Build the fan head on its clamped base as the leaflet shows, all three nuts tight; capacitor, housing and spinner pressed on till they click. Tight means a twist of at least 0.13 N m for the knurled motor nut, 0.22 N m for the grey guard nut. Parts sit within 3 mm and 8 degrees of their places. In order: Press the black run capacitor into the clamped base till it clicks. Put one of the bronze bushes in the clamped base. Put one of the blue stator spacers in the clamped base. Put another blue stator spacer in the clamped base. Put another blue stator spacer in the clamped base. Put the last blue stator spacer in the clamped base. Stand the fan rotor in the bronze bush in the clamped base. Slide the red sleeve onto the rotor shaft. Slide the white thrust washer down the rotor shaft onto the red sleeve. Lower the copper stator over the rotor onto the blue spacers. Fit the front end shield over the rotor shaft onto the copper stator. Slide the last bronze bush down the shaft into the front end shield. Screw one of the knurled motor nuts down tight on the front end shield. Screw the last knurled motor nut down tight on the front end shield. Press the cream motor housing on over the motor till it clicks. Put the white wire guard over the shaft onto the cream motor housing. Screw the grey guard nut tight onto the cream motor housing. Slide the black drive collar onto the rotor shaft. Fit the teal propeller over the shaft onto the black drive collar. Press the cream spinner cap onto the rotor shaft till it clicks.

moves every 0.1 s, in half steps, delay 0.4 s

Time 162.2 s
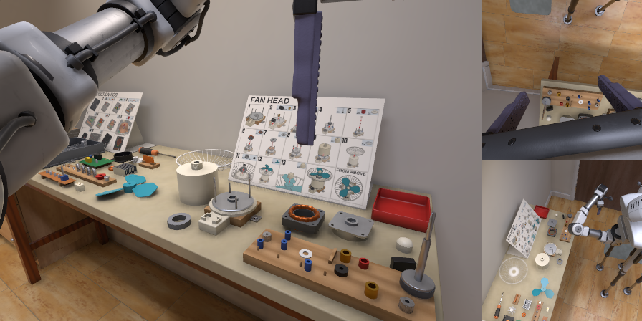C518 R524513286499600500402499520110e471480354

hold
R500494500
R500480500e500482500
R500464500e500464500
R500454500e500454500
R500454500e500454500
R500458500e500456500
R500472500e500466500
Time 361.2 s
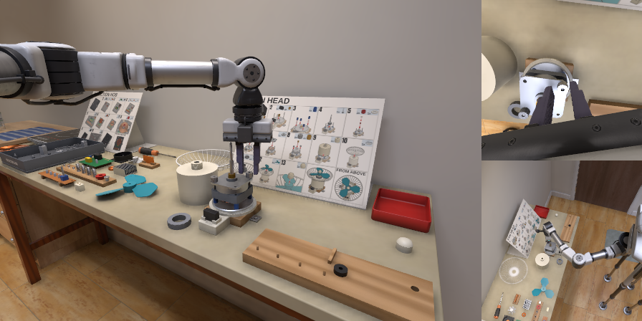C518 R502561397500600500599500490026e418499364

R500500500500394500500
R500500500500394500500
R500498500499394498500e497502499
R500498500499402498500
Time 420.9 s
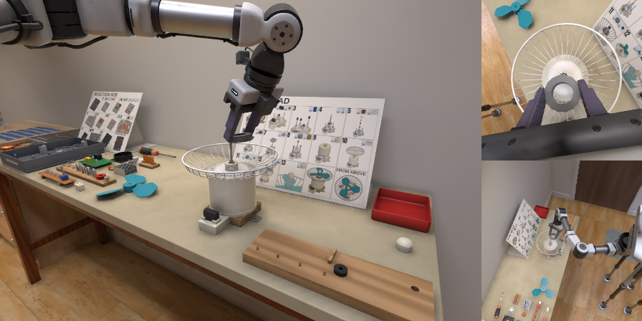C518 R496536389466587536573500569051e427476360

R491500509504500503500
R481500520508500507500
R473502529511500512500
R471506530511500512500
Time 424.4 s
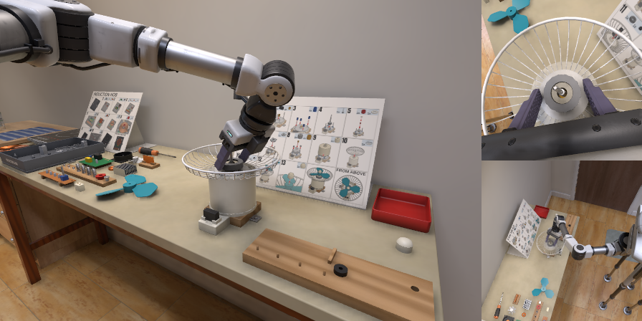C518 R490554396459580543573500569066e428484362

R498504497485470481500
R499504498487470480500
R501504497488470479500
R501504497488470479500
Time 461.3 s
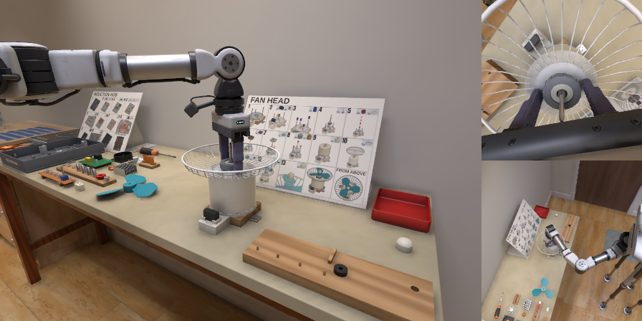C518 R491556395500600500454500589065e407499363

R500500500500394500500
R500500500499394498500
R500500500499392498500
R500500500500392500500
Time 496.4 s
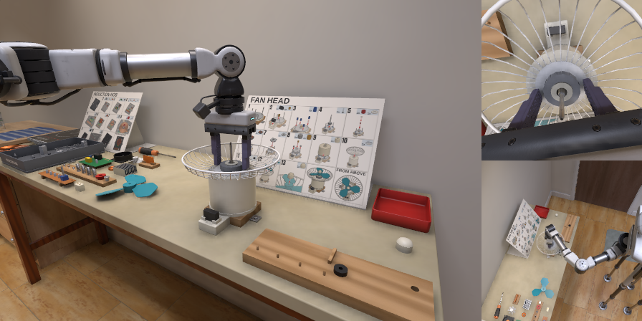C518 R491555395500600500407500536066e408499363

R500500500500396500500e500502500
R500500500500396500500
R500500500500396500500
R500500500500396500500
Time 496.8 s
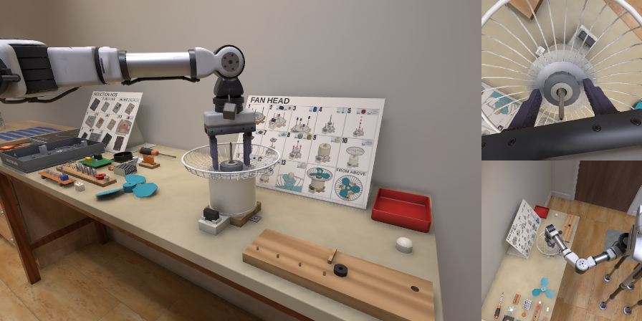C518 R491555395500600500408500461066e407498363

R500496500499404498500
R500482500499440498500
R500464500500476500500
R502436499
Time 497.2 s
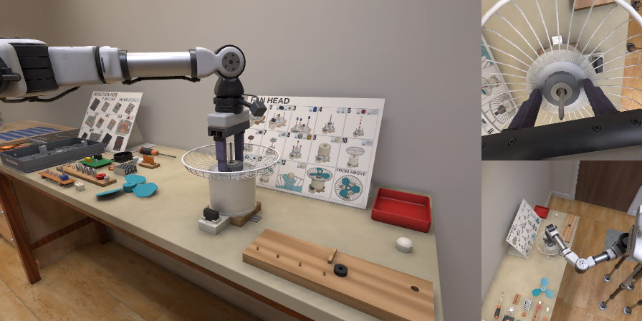C518 R491555395500600500461500408066e407498363

R503416496
R510416485502498499500
R519432473501494497495
R527458466501482493500
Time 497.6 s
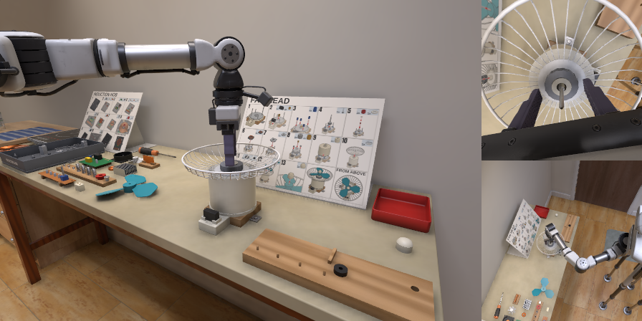C518 R491550395500600500498500400066e407495362

R531484462500470488492
R535504455499464487500
R540514448501464486494
R542520444503464485500
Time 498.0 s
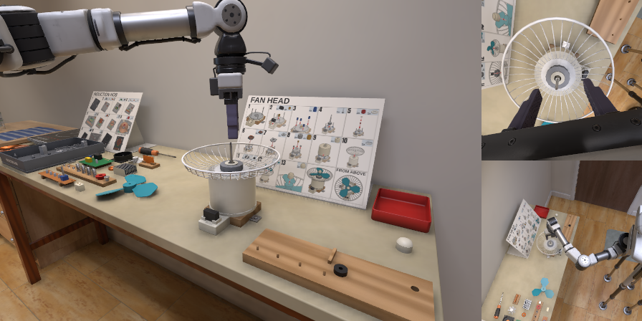C518 R494534391502600501501501400066e409487361

R544522443504464486497
R544524443504466486500
R544524443505466488496
R542522444507464487500e523502503
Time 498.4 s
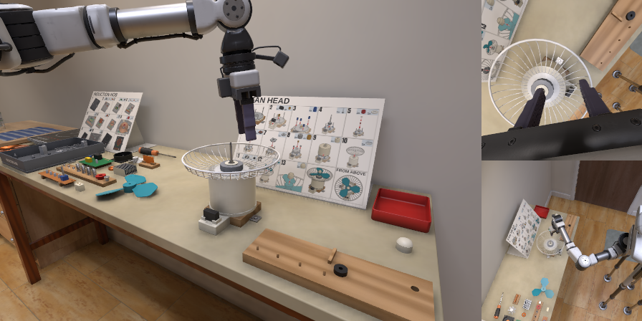C518 R502534381511599504527500404055e408486361

R544522443507464487497e530502504
R542524444508464489500e539498504
R542522444508464489496
R542522444509464491500
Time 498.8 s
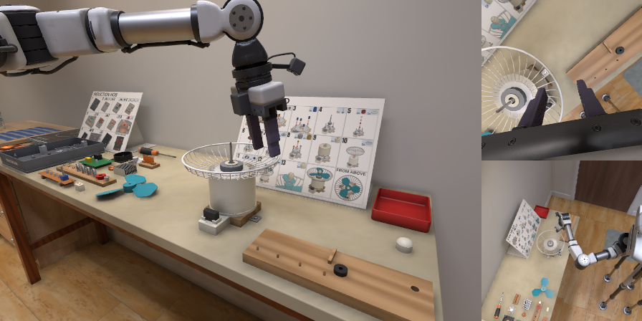C518 R511540369518598511551500414048e410486362

R540522445509464491497
R540522445511464491500
R540522445511464491496
R539524446512464493500
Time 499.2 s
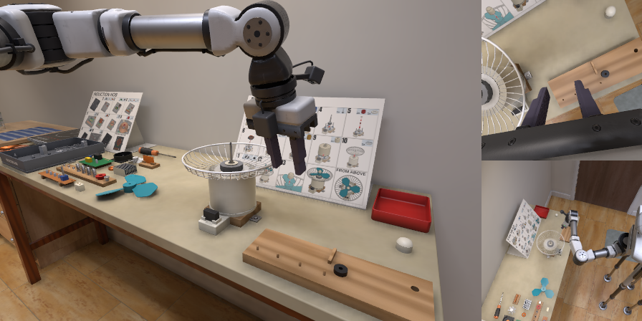C518 R520545357521595522572500431041e418486362

R535526448512464493497
R532530455512464493500
R527538462511466496500
R523550471508476498500
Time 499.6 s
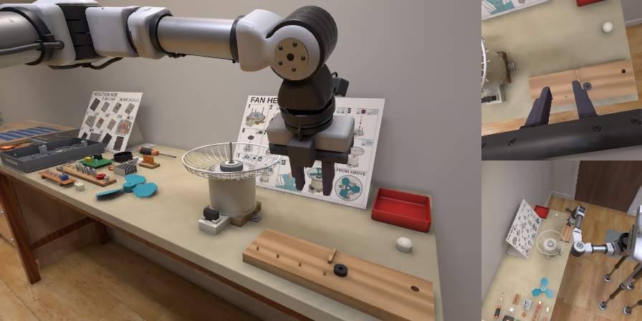C518 R529549345519592535588500452034e434484361

R519558476503486498500
R513566486502494499500
R509568495
R504558500
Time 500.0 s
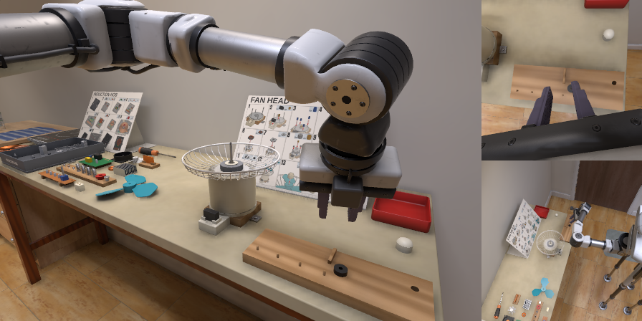C518 R536557336512587547597500476031e453486357

R501542502
R500522500
R500506500
hold
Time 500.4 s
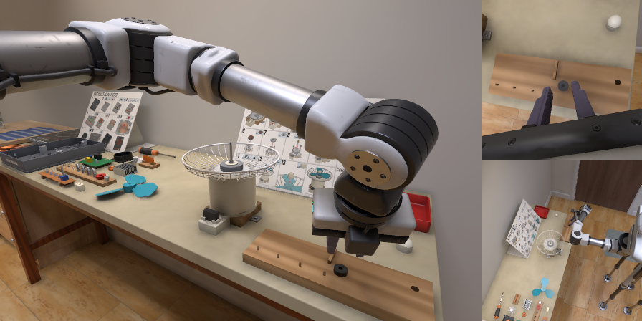C518 R538571334510587549598500480031e461494355

hold
R501510506
R502522512
R502526515
R501524513
hold
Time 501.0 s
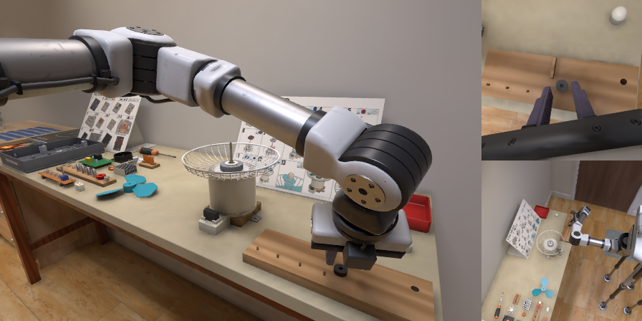C518 R538575334510587549598500480031e462497355

R499504503
hold
R500500500500500500469
hold
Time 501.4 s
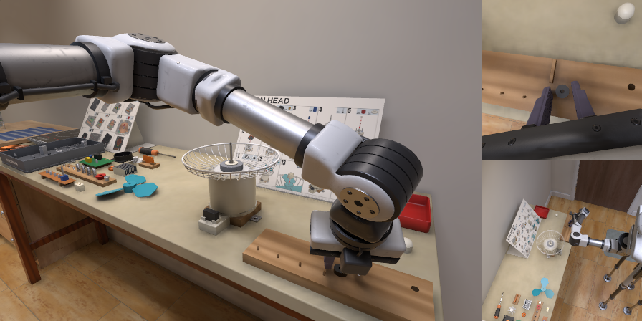C518 R539579337510587549598500480031e462500355

hold
hold
hold
hold
hold
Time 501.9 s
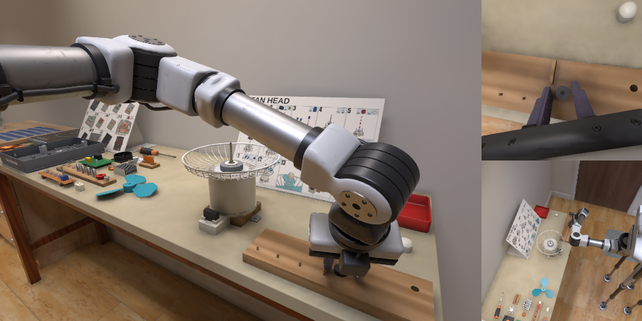C518 R539580337510587549598500480024e462500355

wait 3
R501502502
hold
hold
R500484500
R500464500
R500436500
R497416502
R487404514
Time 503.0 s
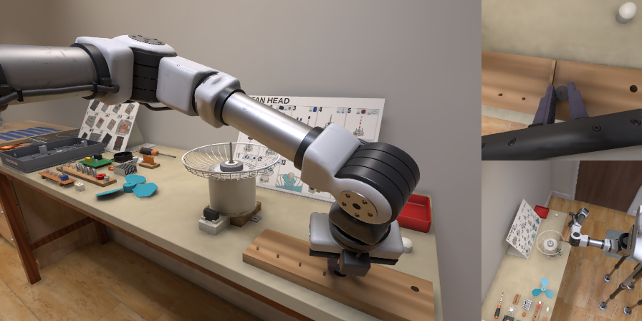C518 R539580337510587549598500480019e462500355

R473404529500504500500
R454420549500508500500
R440440566501512502500
R432458575501516502500
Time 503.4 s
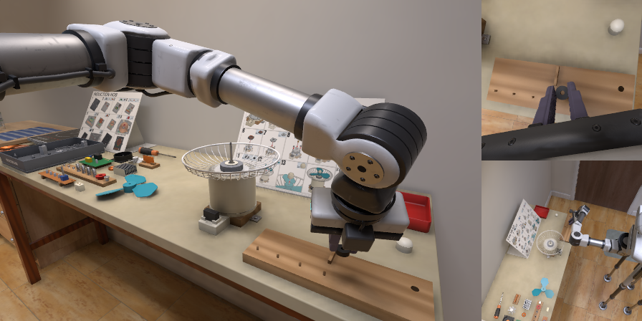C518 R538568337511587549598500480019e459493356

R428466577500516500500
R427470578500514500500
R427470578500514500500
R427470578500514500500
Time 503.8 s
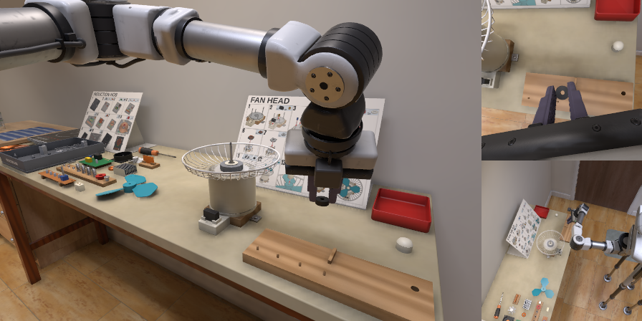C518 R529551347513586548597500474019e443483359

R427470578500514500500
R426470576500514500500
R427472575500514500500
R434476574500514500500
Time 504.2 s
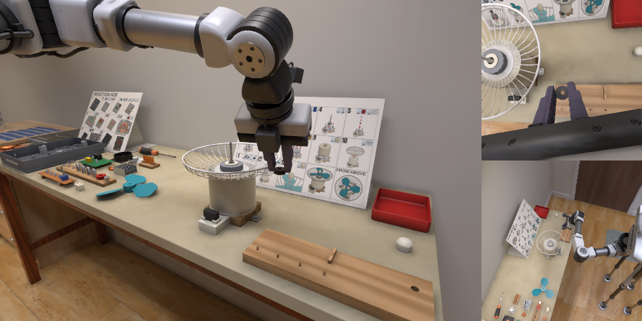C518 R514544363519587547593500463019e418479361

R443482566501514502500
R462496551
R480506534
R492508518500500500500
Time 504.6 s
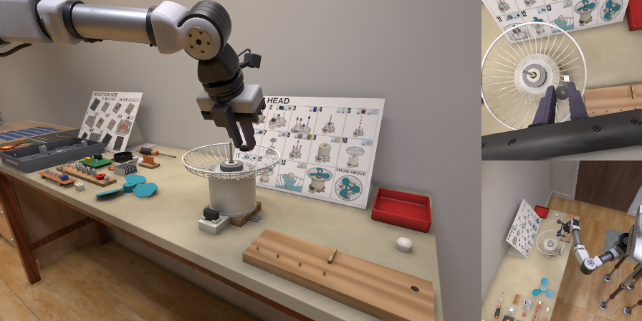C518 R498537379523587544589500453019e395479356

hold
hold
hold
R507502508
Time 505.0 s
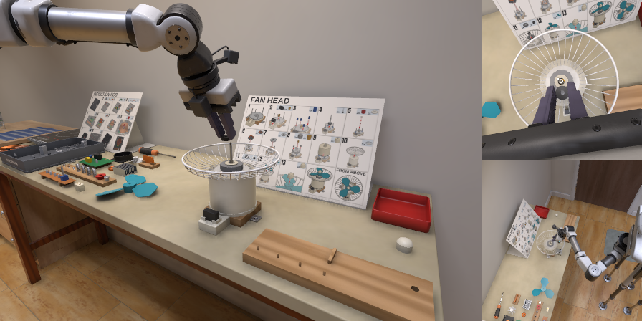C518 R490536390526587543585500448019e385481353

R513502518
R513502523
R511502519
R509506511
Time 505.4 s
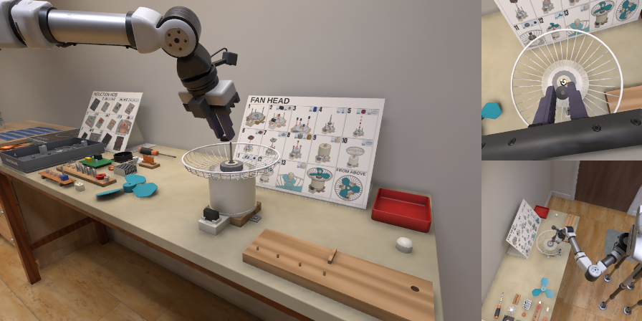C518 R489536391526587543585500448019e385481353

R505510504
R500512500
R499512498
R500512500
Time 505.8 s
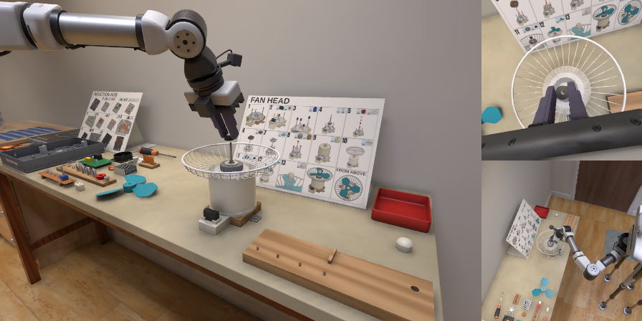C518 R492537395526587542585500448019e388482354

R500512500
hold
hold
hold
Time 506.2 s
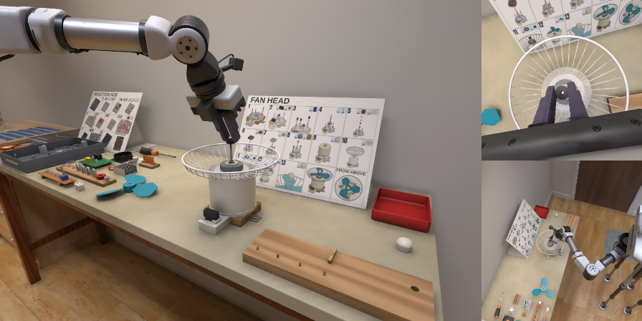C518 R492539396526587543585500448019e388483355

R500510500
R500524500
R500534500
R500538500
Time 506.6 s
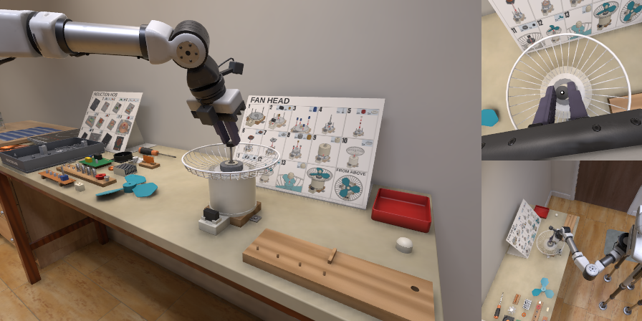C518 R492541396526587543585500448019e388484355

R500530500
R500522500
R500510500
hold
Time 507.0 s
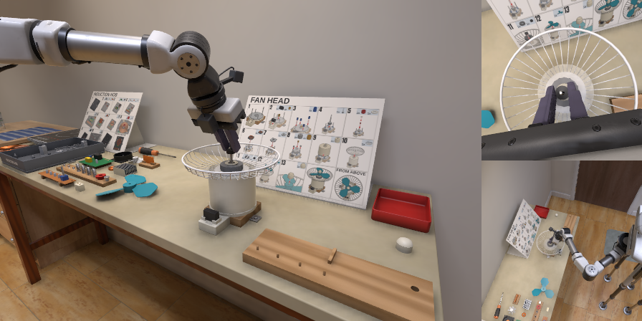C518 R492546396526587543585500448019e388486356

hold
R500502500500502500511
hold
hold
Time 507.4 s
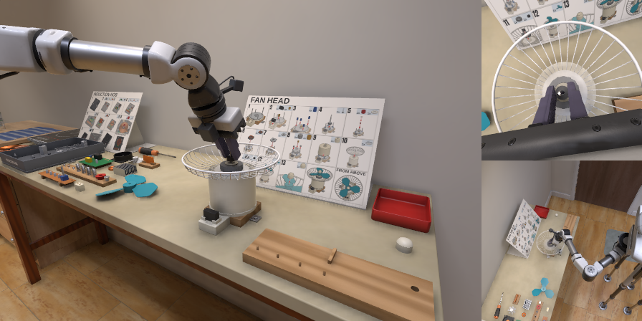C518 R492549396526587543585500448019e389489356

hold
R500498500
R499484498
R497468495
R489446485
